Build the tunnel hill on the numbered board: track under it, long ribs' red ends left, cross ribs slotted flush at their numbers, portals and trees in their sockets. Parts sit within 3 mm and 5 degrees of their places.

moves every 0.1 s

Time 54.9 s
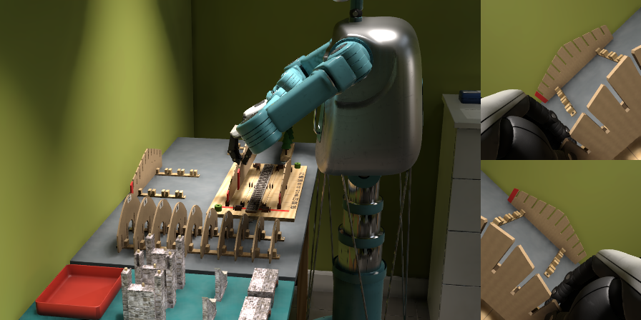C518 R507669825493600501402493517000t515539624i524554626m506554625e550625892 L498671774493600501598507483000t515460625i524446625m507445625e507625698

R510521498 L510521498
R504512499 L504512499
R500506500 L500506500
R500503500t500509497i499494498 L499503500
R500502500e498498500 L500502500
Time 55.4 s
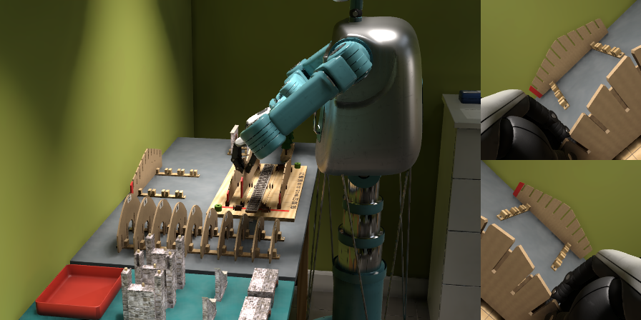C518 R509674824493600501402493517000t515539624i524554626m506554625e553628892 L500676774493600501598507482000t515460625i524446625m507445625e510628698

hold
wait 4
L499499500
hold
hold
hold
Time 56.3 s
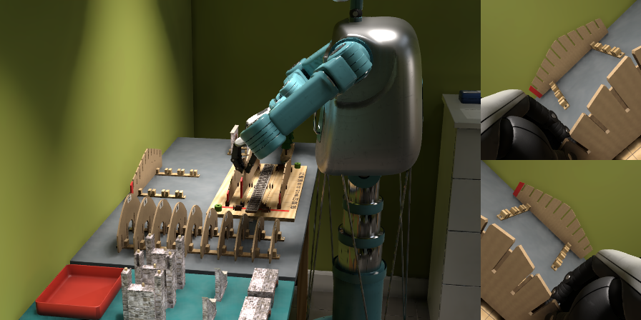C518 R509674824493600501402493517000t515539624i524554626m506554625e552628892 L500676774493600501598507482000t515460625i524446625m507445625e510628698

R499503501500499500500 L501503501500499500500
R498506501500498499500 L502506501500498500500
R499509501 L502509500e501502502
R500510500 L501511500i499504499e501501501
R500512500 L501512500
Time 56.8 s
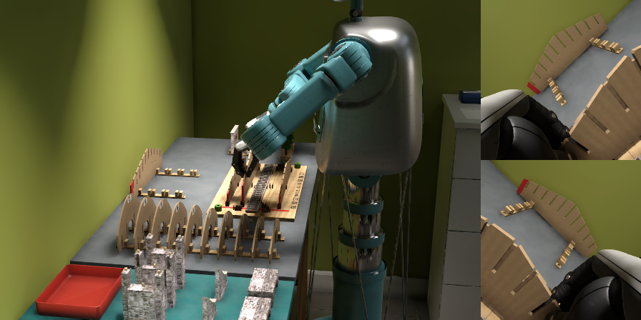C518 R509678825494600501401494515000t515539624i524554626m506554625e553628892 L500680774493600501599507484000t515460625i524445625m507445625e510629698

R500511500 L500511500
R500507500 L500507500
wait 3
Rt500505499i499497499m500498499 Lt500494498i500502499m499503498
Rt499500500i500499500m500499500 Lt501500500i500501500m500501500
Rt500499500i500501500m500501500 Lt500501500i500499500m500499500
Rt500499500i500502500m500502500 Lt500502500i500498500m500498500
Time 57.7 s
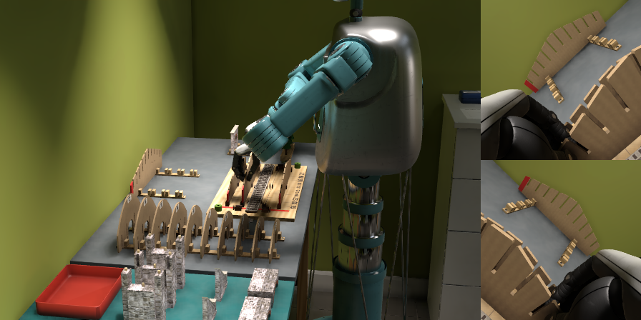C518 R509681825494600501401494515002t514537624i524554626m506554626e554629892 L500682774493600501599507484002t515461625i524445626m507445626e511631698

Rt500498500i500503500m500503500 Lt500502500i500497500m500497500
Rt500498500i500503500m500503500 Lt500503500i500497500m500497500
Rt500494500i500507500m500506500 Lt500507500i500494500m500494500
Rt501496500i500505500 Lt500505500i500496500m500496500
hold
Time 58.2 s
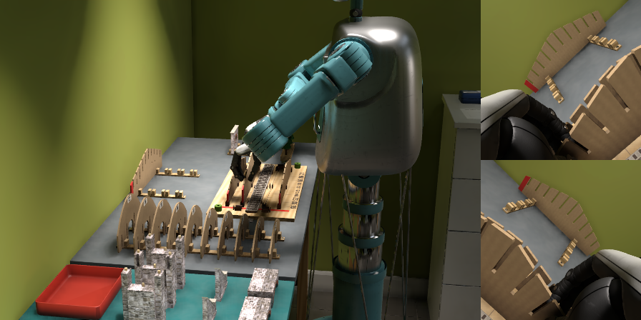C518 R509681825494600501401494515013t515533624i524560626m506560625e554629892 L500682774493600501599507484013t515467625i524439625m507439625e511631698

hold
hold
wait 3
R500491500 L500492500
R500482500 L500482500
R500474500 L500474500
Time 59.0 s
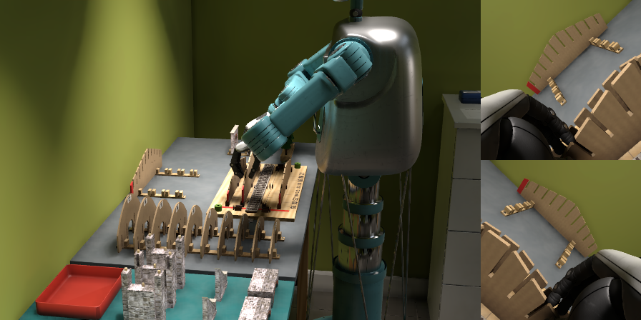C518 R509677825494600501401494515014t515532624i524561626m506561625e554628892 L500679774493600501599507484015t515468625i524438626m507438626e510630698

R497471501e490488502 L497471501e490488503
R482475503501500501500e487485502 L482475503500500501500
R465484506501500502500e487486500 L465483506500500502500
R453494508500501503500e489489498 L452494507500500502500
R448500508500501504500e489492496 L447501508500500503500
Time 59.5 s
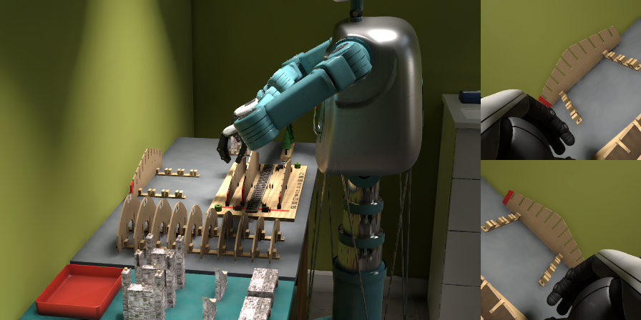C518 R496667827491600501402491516014t515532624i524561626m506561625e548622892 L487669776491600501598509484015t515468625i524438626m507438626e505622699

R446502508501500504500e488494493 L445503509501500504500
R445504509501500504500e487495491 L445503509501501504500
R445504509500500504500e487495489 L445503509501501504500
R445504509500500504500e486496487 L445504509501501504500
R446504509500500504500e484497484 L445504509501500504500
